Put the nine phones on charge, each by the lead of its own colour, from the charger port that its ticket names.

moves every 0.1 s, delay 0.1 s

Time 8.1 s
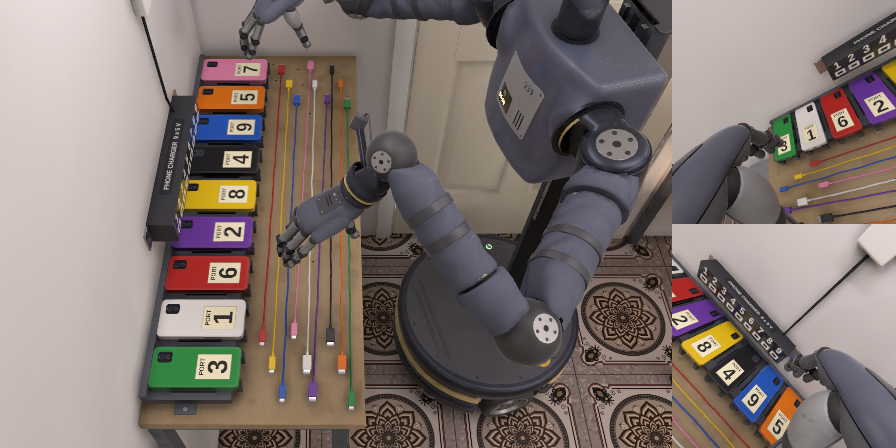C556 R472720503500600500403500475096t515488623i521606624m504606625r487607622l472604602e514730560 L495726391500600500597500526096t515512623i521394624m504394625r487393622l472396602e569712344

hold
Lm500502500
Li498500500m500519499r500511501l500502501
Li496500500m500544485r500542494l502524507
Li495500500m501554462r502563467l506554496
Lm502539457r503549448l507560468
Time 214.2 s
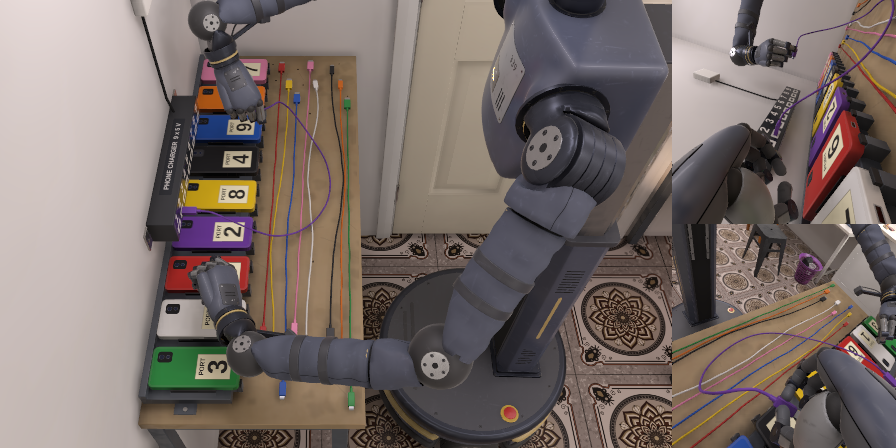C556 R460750488509596525544518412000t517536607i519556607m507545563r490543556l478542551e511691530 L440768396437564544496553415001t517465606i518442608m506457574r490460566l479461559e540726341

R511481502514497493500
R512481502515496493500
R511481502515496494500
R511482502513497494500e493483491
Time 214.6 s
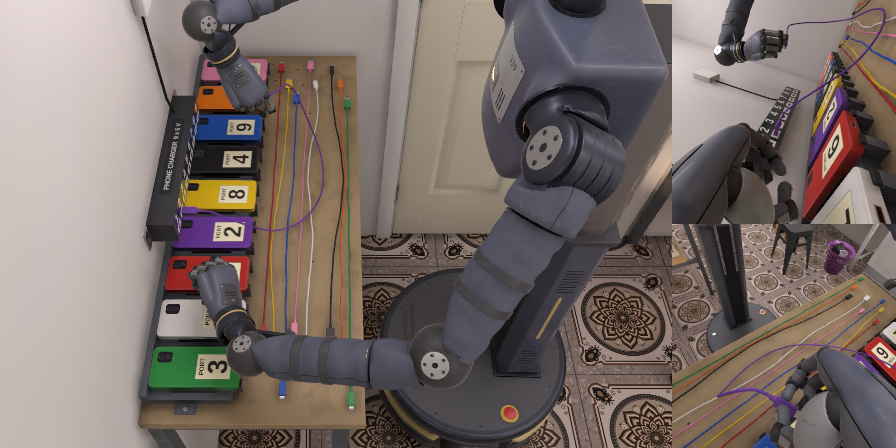C556 R465741490516587546551532420000t517536607i519556607m507545563r490543556l478542551e508686526 L440768396437564544496553415001t517465606i518442608m506457574r490460566l479461559e540726341

R509486501510498495500e495486493
R505491501507498497500
R501501501501500500500
R496510499496502502500
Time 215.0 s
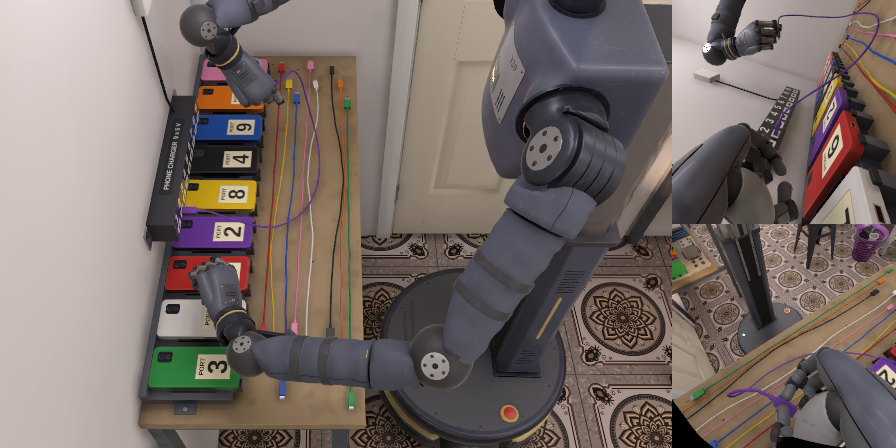C556 R469735491520578560557540428000t517536607i519556607m507545563r490543556l478542551e506681523 L440768396437564544496553415001t517465606i518442608m506457574r490460566l479461559e540726341

R492520498491504504500
R489526498488506507500
R489530498486506508500
R489530497486506508500
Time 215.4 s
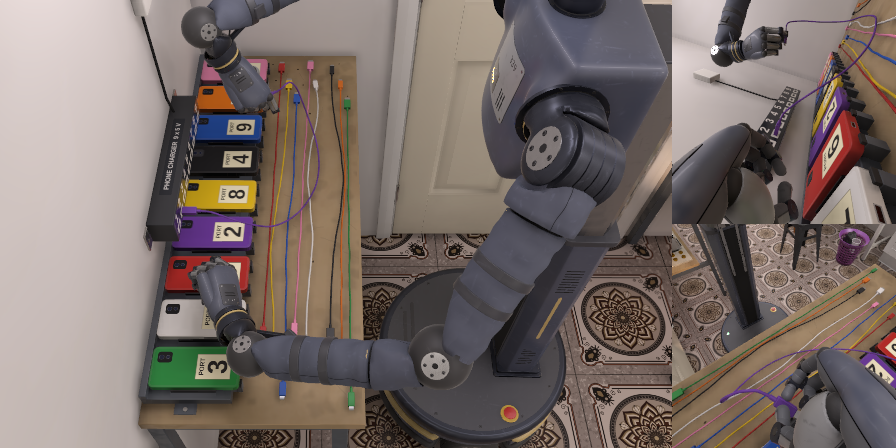C556 R466743490518585549550535421000t517536607i519556607m507545563r490543556l478542551e507685525 L440768396437564544496553415001t517465606i518442608m506457574r490460566l479461559e540726341

R488530497486506508500
R488531497485506508500
R488531497485506508500t504522482i504484490
R489530497486506507500e508516504
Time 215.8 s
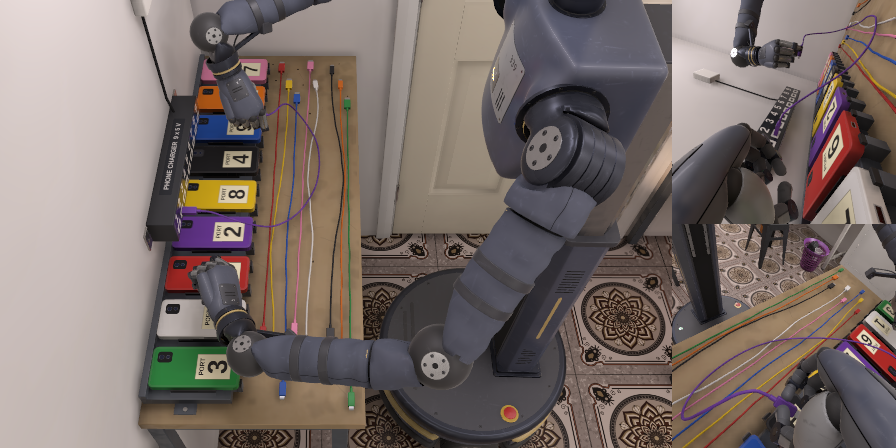C556 R460757488511595528539522410000t517536607i519556607m507545563r490543556l478542551e511694529 L440768396437564544496553415001t517465606i518442608m506457574r490460566l479461559e540726341

R490527498488505506500
R491524498491504505500
R492520498493503504500
R493516499494502503500
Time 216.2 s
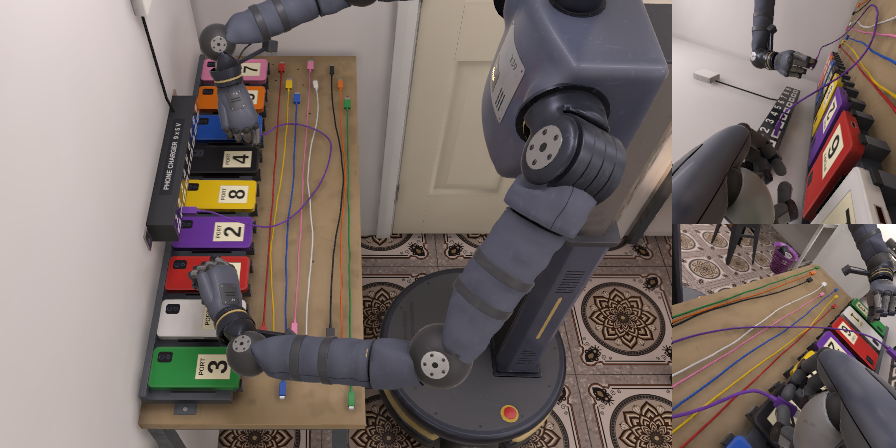C556 R455769486504599510530508405000t517536607i519556607m507545563r490543556l478542551e514700529 L440768396437564544496553415001t517465606i518442608m506457574r490460566l479461559e540726341

R493514499495502502500
R495514499496502501500
R496511499497501501500
R497507499498500501500
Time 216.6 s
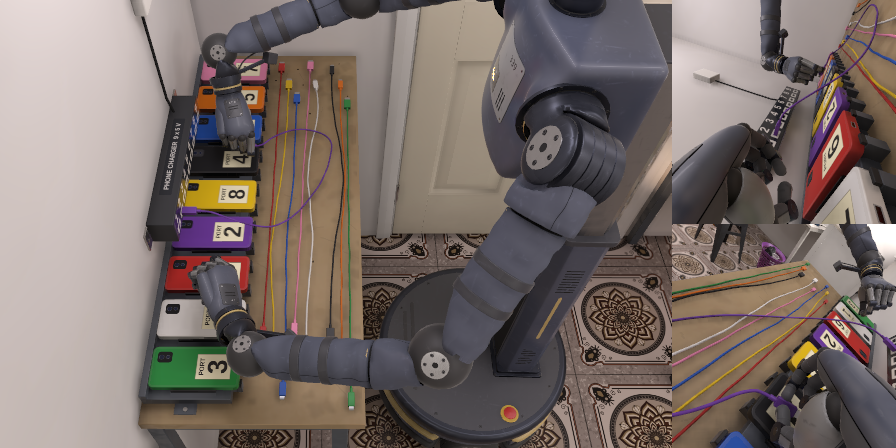C556 R452776485501600502527502404000t517536607i519556607m507545563r490543556l478542551e514704525 L440768396437564544496553415001t517465606i518442608m506457574r490460566l479461559e540726341

R498503500
hold
hold
hold
